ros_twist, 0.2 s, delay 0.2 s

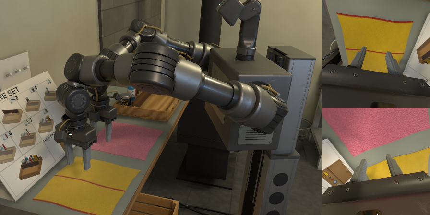R 559 23 75, 0 0 -100, -86 52 0, 50. L 606 245 109, 0 0 -100, 86 -51 0, 50. Base. Camera 452 1046 638, -10 -91 -40, -100 9 3

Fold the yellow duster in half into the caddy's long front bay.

right_twist: {linear: {x: 0.000, y: 0.000, z: 0.000}, angular: {x: 0.00, y: 0.00, z: 0.00}}
right_gripper: {position: 0.050}
left_twist: {linear: {x: 0.000, y: -0.002, z: -0.001}, angular: {x: 0.00, y: 0.00, z: 0.00}}
left_gripper: {position: 0.050}
cmd_vel: {linear: {x: 0.000, y: 0.000}, angular: {z: 0.26}}
